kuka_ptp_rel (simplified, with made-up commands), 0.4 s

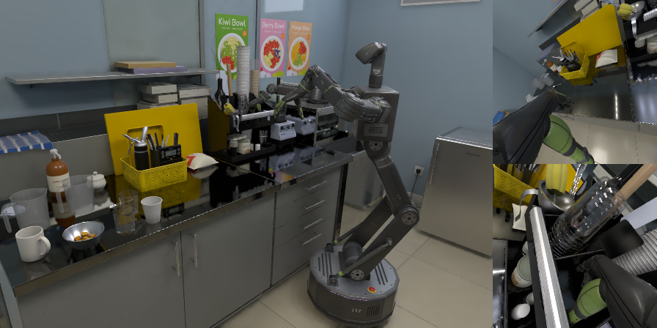R joints 82 44 -70 48 75 -56 -8, 692 -418 247, 8 -8 -99, 99 15 6, 65, tips 15 -9 124, 15 100 126, 6 43 73, -10 40 64, -22 40 56. L joints 108 62 -78 125 80 -91 62, 427 227 391, 0 0 -100, -100 0 0, 96, tips 15 12 123, 21 -106 124, 4 -106 125, -13 -107 122, -28 -104 102. Torso joints 477. Base. Camera 368 1800 707, 15 -93 -33, -99 -17 2

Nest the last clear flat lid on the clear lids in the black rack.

R: PTP_REL {A1 2.26, A2 -0.14, A3 0.53, A4 -0.17, A5 -0.22, A6 -2.59, A7 -0.15}
R: GRIP(65.7)
R: SET_middle({middle_x 0.0, middle_y -0.1, middle_z 1.0})
R: SET_ring({ring_x 0.1, ring_y 0.0, ring_z 1.1})
R: SET_little({little_x 0.5, little_y -0.8, little_z 1.6})
